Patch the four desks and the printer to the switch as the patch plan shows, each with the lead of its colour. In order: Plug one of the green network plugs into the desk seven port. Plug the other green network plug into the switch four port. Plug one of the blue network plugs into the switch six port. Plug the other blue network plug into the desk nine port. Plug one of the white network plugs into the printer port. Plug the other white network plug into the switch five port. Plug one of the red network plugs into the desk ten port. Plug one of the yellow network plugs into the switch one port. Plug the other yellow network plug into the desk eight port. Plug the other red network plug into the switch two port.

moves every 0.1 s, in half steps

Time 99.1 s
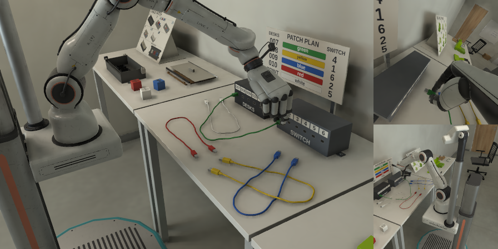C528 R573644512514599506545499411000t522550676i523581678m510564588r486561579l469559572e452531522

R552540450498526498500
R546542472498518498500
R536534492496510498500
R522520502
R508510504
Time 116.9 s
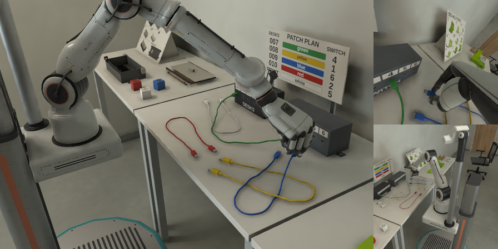C528 R577654482510599511574500433002t522548677i524578679m509563589r486560580l469559573e457534505

R512464506502534500500t501513496i501486495r499502499
R514478512500534500500t502516495i502484494
R516486514500534500500t502518494i503482493
R520496516500534498500t502520494i503480493
R526502516498534498500t503522493i504478491
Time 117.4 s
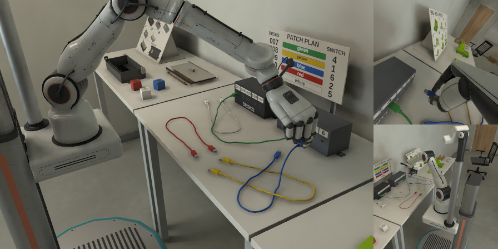C528 R582649485515599508549500413002t522548676i523578678m509564588r485561579l469560572e460537510

R532512518498532498500
R536516520498526498500m500500501
R532518518498516498500
R526514516
R514508510
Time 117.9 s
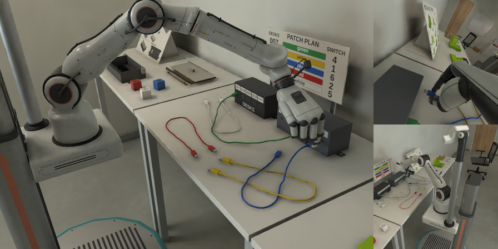C528 R591653489517598504531498405002t522548676i523578678m509564589r485561579l469560572e470549514

R504502504t502519494i503481493
R498498500t501513496i502487495m500500499
Rt501510498i501490497
Ri502490497
hold
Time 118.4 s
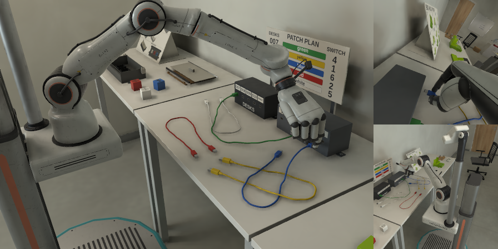C528 R592653489518598504532498405003t521548677i523579679m509564588r485561579l469560572e470550514

hold
hold
hold
R502498502
R504498504
R506498506
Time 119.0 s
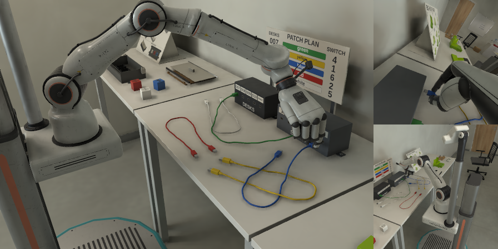C528 R593653490518598504532498405003t521548677i523579679m509564588r485561579l469560572e471550515

R506498506
R506496504
R506496504
R504498504
R504500504
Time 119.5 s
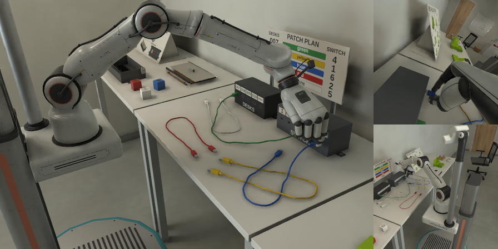C528 R595653491518598504532498405003t521548677i523579679m509564588r485561579l469560572e472552515

R504498504
R504496504
R506496504
R506496504t503511497i502488496m500500501
R504498504t504513496i502485495
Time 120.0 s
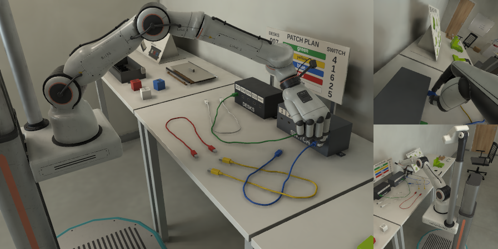C528 R596653491517598504531498405002t520548677i523579679m509564589r485561579l469560572e473554515

R498498500t504515495i502483494
Rt504516495
Ri503483494
hold
hold
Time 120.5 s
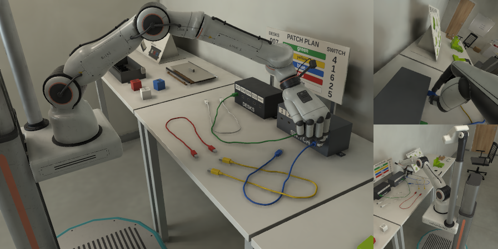C528 R596653491518598504532498405002t521548677i523579679m509564589r485561579l469560572e473554515

hold
R498500502t504518494i503482493
R500500504t504520494i503480492
R500500504t504522493i503478491
R500500502t505521493
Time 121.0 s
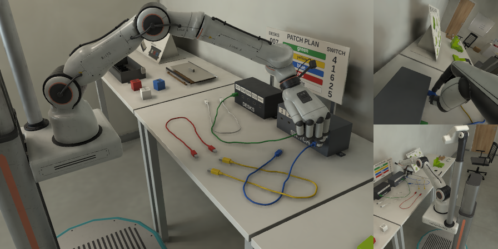C528 R596654492518598504531498405002t521549676i523579678m509564589r485561579l469560572e473554515

R500498502
R500496502
R500494502
R500492502
R500494502
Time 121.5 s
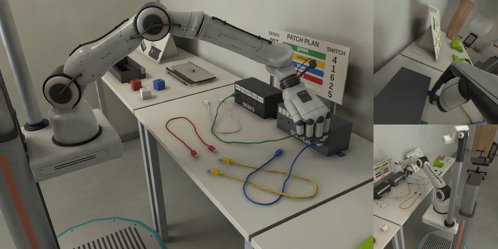C528 R596653492518598504531498405002t521548676i523578678m509564589r485561579l469560572e473554515

R502498502
hold
R502500504
hold
R502498504
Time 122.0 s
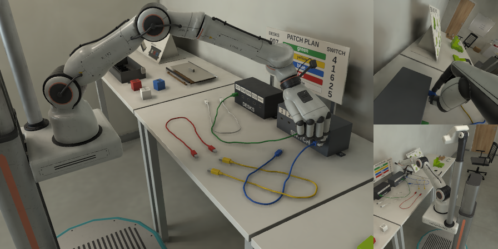C528 R596653492518598504531498405002t521548676i523578678m509564589r485561579l469560572e473554516

hold
hold
Rt505525492i505475490
Rt506529490i506471488
R502498504500506500500i505470487
R504498508500514500500t505529489
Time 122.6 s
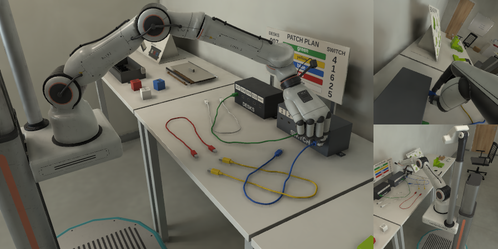C528 R597653492517598504530498405001t521549676i523578679m509564589r485561579l469560572e473555516

R506500508500516498500t506529489
R510500508500514498500
R512500510500512500500
R512498510500510500500
R514500512t506528490i505469486
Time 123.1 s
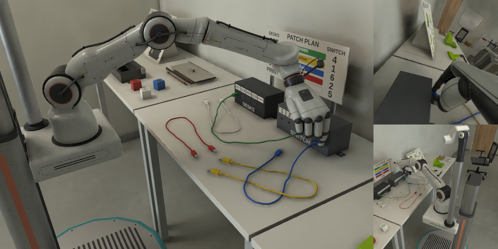C528 R598653493518598501517498401000t518550676i524579679m509564589r485561579l469560572e477562518

R512500512500502498500
hold
R506500508
hold
hold
R502498504
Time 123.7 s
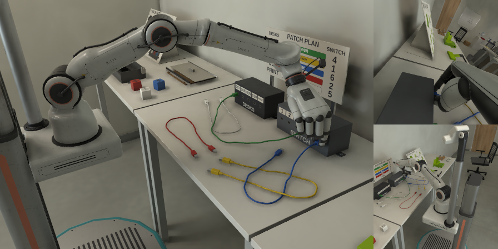C528 R599653493518598501516498401000t515551675i523580679m509564589r485561579l469560572e478564518

R498498502
R496498500
R496498500
hold
R496498502
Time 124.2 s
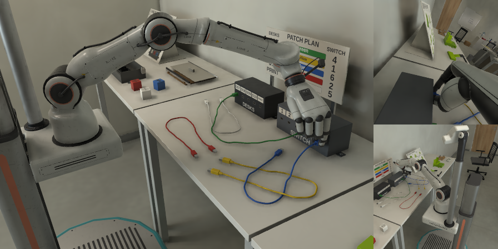C528 R599653493519598501516498401000t516551676i523580679m509564589r485561579l469560572e477562518

R496498502500502500500
hold
hold
R496498500
R494498498
